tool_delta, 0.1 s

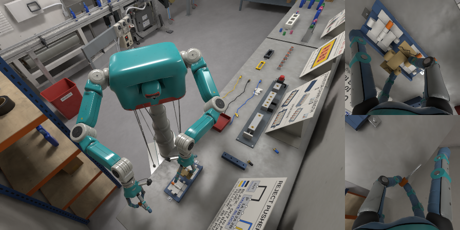R -253 899 226, 19 88 -44, -64 -23 -73, 9, tips 0 -11 123, 87 0 116, 0 12 123, -88 0 115. L -22 908 391, -1 99 -14, -79 8 61, 37, tips 0 25 123, 92 0 112, 0 -25 123, -90 0 114. Camera 995, -8 76 64, 99 11 0

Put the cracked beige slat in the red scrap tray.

R500500500500500500491t500503498i504500497m500496498r497500497 L496500493502506500485t500497499i501500500m500505499r497500497
